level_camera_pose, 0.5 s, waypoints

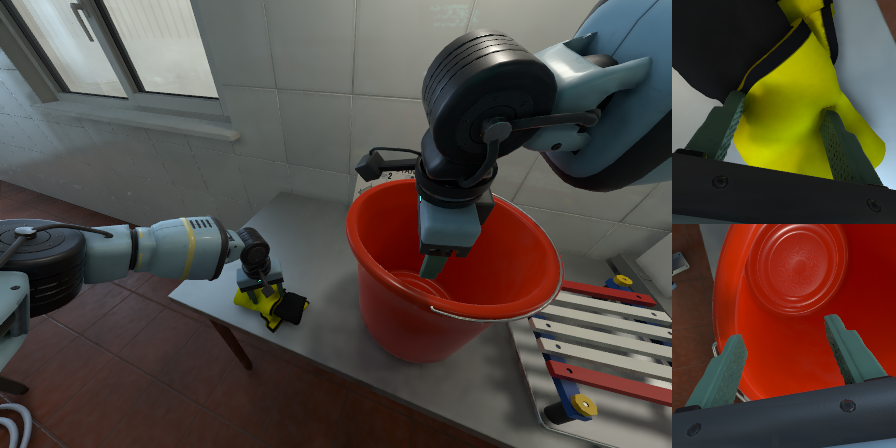R 133 237 229, 14 97 21, 18 -23 95, 66. L -201 586 371, 0 100 0, -95 0 -31, 65. Base. Head 0 40. Camera 615, 0 64 77, 100 0 0
R533559307514597521518477595066 L450647343500600500405500469065 B500500500 E500500

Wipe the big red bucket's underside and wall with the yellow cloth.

R523562307524594525549466580066 L450647343500600500405500469038
